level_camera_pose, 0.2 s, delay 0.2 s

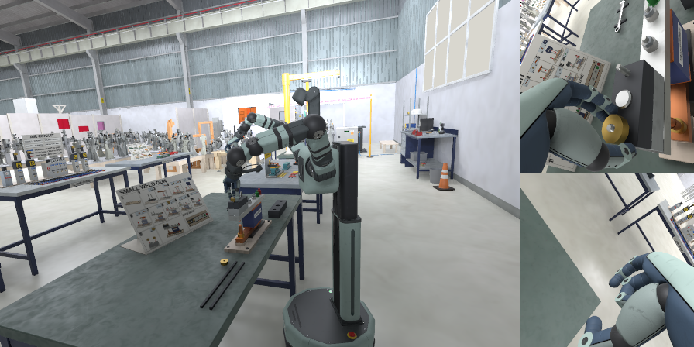R -198 203 1800, 0 100 0, -99 0 15, 26, tips 13 13 91, 13 66 91, 5 37 62, -8 34 55. L -120 294 1036, 0 100 0, 42 0 -91, 36, tips 13 -15 104, 20 -63 105, 5 -64 105, -8 -34 55. Base. Camera 518, -1 19 98, 100 6 0
R450551700500600500401500515026t500500500i500500500m500500500r500500500 L470574509500600500542500409036t500500500i500500500m500500500r500500500 B500500500

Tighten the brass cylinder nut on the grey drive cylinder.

L470574509499600499568500426037m500499500
